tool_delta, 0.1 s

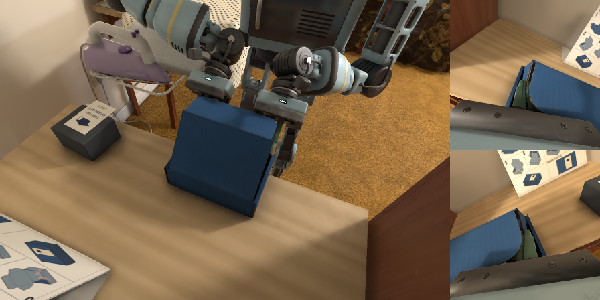R -58 430 430, -40 54 -74, -83 13 54, 2. L 116 429 354, -28 54 -80, -96 -11 26, 2. Base. Camera 565, 3 78 63, 100 -4 0

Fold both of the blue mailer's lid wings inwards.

R498500500501501499498 L498501500499501500498 B500500500
